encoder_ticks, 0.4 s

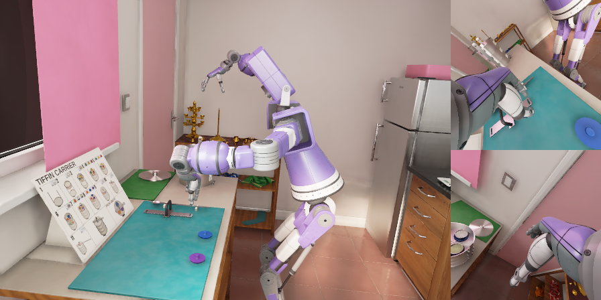R joints 19 124 32 89 115 -76 17, 464 -370 480, 0 0 -100, 100 0 0, 96, tips 15 -12 123, 21 106 124, 4 106 125, -13 107 122. L joints 94 76 -77 84 123 -85 -95, 418 378 108, -1 0 -100, 14 99 0, 16, tips 15 -25 124, 16 -68 125, 6 -43 74, -10 -40 66. Torso joints 445. Base. Camera 197 1581 623, 9 -97 -24, -99 -10 6
2263,3455,2416,3065,3357,1183,2244,96,15,-12,123,21,106,124,4,106,125,-13,107,122,3121,2908,1172,2998,3447,1080,972,16,15,-25,124,16,-68,125,6,-43,74,-10,-40,66,445,0,0,2048

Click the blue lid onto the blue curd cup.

2262,3455,2415,3065,3357,1184,2244,96,15,-12,123,21,106,124,4,106,125,-13,107,122,3087,2940,1159,2892,3411,933,676,15,15,-25,124,15,-68,125,6,-43,74,-10,-40,66,445,0,0,2048
